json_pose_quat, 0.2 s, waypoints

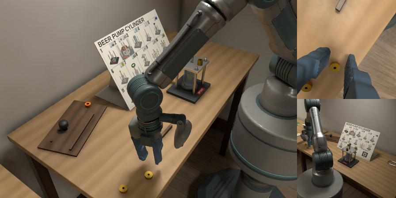R 223 510 55, -12 -7 -99, -92 -37 14, 32. Base. Camera -100 908 695, 52 -58 -62, -75 -66 0
{"arm": {"position": [0.223, 0.510, 0.055], "rotation": [0.061, 0.826, -0.559, -0.032], "gripper": 0.032}, "base": [0.000, 0.000, 0.000]}

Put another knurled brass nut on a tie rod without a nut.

{"arm": {"position": [0.206, 0.544, 0.038], "rotation": [0.055, 0.820, -0.569, -0.036]}, "base": [0.000, 0.001, 0.000]}
